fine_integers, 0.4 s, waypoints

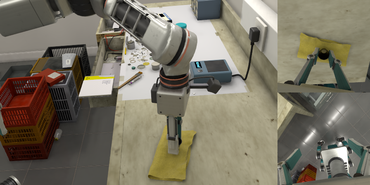R 491 58 195, 0 0 -100, 0 -100 0, 144. L 706 435 38, -1 -1 -100, 36 -93 0, 32. Camera 1000 -33 559, -54 64 -55, 80 60 -8
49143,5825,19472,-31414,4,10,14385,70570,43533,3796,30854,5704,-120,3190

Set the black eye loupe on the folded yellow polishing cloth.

49146,5837,19463,-31416,-2,11,14385,70607,43540,2840,30850,5714,-84,2827
